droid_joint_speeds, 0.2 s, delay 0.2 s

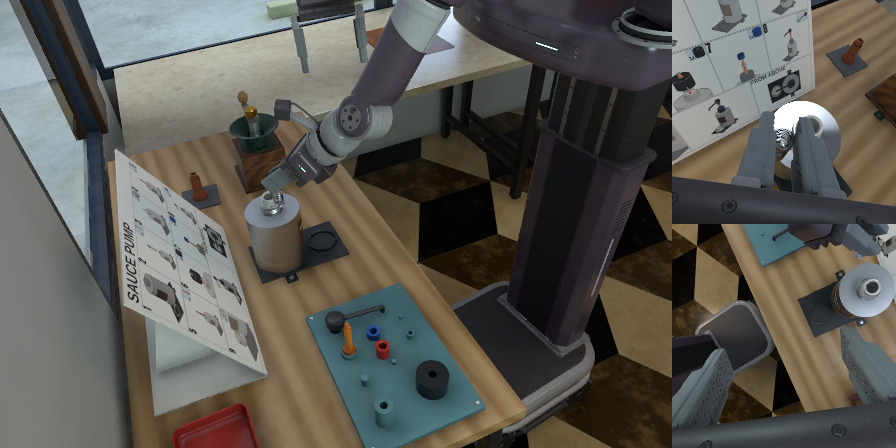R joints 8 15 25 109 40 35 70, 418 -159 377, 9 36 -93, 93 -37 -5, 94. L joints -19 51 47 52 125 28 31, 591 -88 233, 51 -58 -64, -76 -65 -1, 19. Torso joints 937. Base. Camera 809 615 743, -32 -69 -65, -87 48 -8

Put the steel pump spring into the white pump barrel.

[0.00, 0.00, 0.00, 0.00, 0.00, 0.00, 0.00, 0.00, -0.14, 0.28, -0.24, -0.15, -0.15, -0.10, 0.20, 0.86, 0.000, 0.000, 0.000, 0.00]
